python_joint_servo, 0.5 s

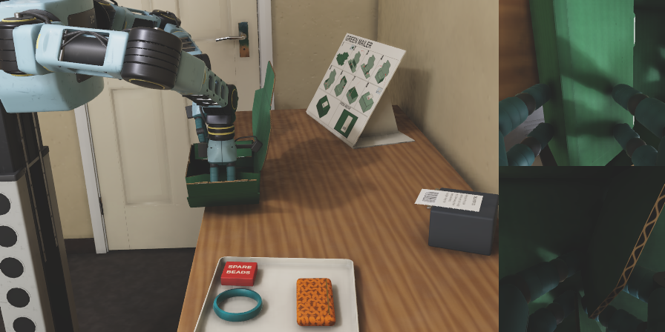R joints 88 25 -116 101 -97 69 -17, 410 -88 17, -1 -8 -100, 7 -99 8, 0, tips 19 -4 129, 19 12 125, -19 7 125, -19 -10 129. L joints 68 64 -95 130 -115 50 -18, 371 107 65, 18 -43 -88, -1 -90 44, 47, tips 19 31 131, 19 -32 131, -19 -32 131, -19 35 131. Torso joints 722. Base. Camera 530 -1318 534, -4 94 -34, 100 3 -5
right.servo_j([1.544, 0.444, -2.024, 1.763, -1.695, 1.204, -0.290])
right.gripper.move(0.000)
right.move_thumb(0.019, -0.004, 0.129)
right.move_index(0.019, 0.012, 0.125)
right.move_middle(-0.019, 0.007, 0.125)
right.move_ring(-0.019, -0.010, 0.129)
left.servo_j([1.183, 1.112, -1.653, 2.276, -2.014, 0.875, -0.314])
left.gripper.move(0.047)
left.move_thumb(0.019, 0.031, 0.131)
left.move_index(0.019, -0.032, 0.131)
left.move_middle(-0.019, -0.032, 0.131)
left.move_ring(-0.019, 0.035, 0.131)
torso.move(0.722)
base.move(0.000, 0.000, 0.000)

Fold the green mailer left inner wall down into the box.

right.servo_j([1.571, 0.447, -2.039, 1.849, -1.792, 1.193, -0.173])
right.gripper.move(0.038)
right.move_thumb(0.019, -0.030, 0.130)
right.move_index(0.019, 0.038, 0.130)
right.move_middle(-0.019, 0.033, 0.129)
right.move_ring(-0.019, -0.033, 0.130)
left.servo_j([1.202, 1.011, -1.668, 2.233, -2.053, 1.035, -0.223])
left.gripper.move(0.028)
left.move_thumb(0.019, 0.022, 0.130)
left.move_index(0.019, -0.021, 0.129)
left.move_middle(-0.019, -0.021, 0.129)
left.move_ring(-0.019, 0.026, 0.130)
